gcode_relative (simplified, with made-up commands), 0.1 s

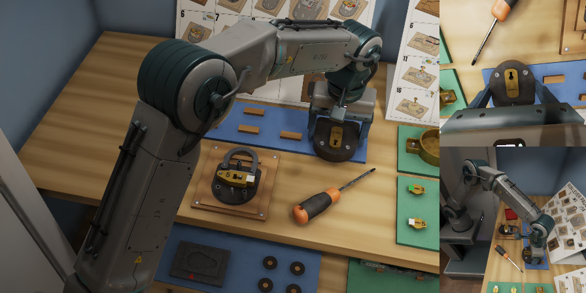R 573 -287 878, 0 1 -100, 1 100 1, 88. Camera -93 -257 1584, 63 21 -75, 25 -97 -6

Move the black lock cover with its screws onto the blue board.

G91 G1 X-0.4 Y0.1 Z-0.5 A0.0 B0.0 C0.0 S105.9
